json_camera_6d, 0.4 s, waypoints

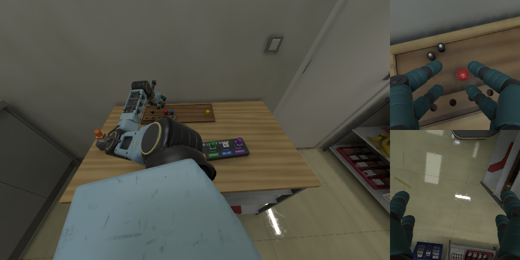R 396 349 147, 0 68 73, -27 -71 65, 112, tips 19 -66 131, 19 66 131, -19 66 131, -19 -66 131. L -229 -179 839, 12 10 99, 98 15 -14, 31, tips 19 24 131, 19 -24 131, -19 -24 131, -19 24 131. Base. Head 74 47. Camera 618, 0 -68 -73
{"right": {"position": [0.396, 0.349, 0.147], "rotation": [-0.962, 0.199, -0.186, -0.272, -0.707, 0.653], "gripper": 0.112, "thumb": [0.019, -0.066, 0.131], "index": [0.019, 0.066, 0.131], "middle": [-0.019, 0.066, 0.131], "ring": [-0.019, -0.066, 0.131]}, "left": {"position": [-0.229, -0.179, 0.839], "rotation": [0.157, -0.985, 0.077, 0.980, 0.146, -0.135], "gripper": 0.031, "thumb": [0.019, 0.024, 0.131], "index": [0.019, -0.024, 0.131], "middle": [-0.019, -0.024, 0.131], "ring": [-0.019, 0.024, 0.131]}, "base": [0.000, 0.000, 0.000], "head": [1.295, 0.825]}

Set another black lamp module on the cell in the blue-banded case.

{"right": {"position": [0.397, 0.349, 0.147], "rotation": [-0.962, 0.199, -0.185, -0.272, -0.707, 0.653], "gripper": 0.112, "thumb": [0.019, -0.066, 0.131], "index": [0.019, 0.066, 0.131], "middle": [-0.019, 0.066, 0.131], "ring": [-0.019, -0.066, 0.131]}, "left": {"position": [-0.302, -0.183, 0.894], "rotation": [0.093, -0.995, 0.048, 0.993, 0.089, -0.080], "gripper": 0.032, "thumb": [0.019, 0.024, 0.131], "index": [0.019, -0.024, 0.131], "middle": [-0.019, -0.024, 0.131], "ring": [-0.019, 0.024, 0.131]}, "base": [0.000, 0.000, -0.001], "head": [1.292, 0.824]}
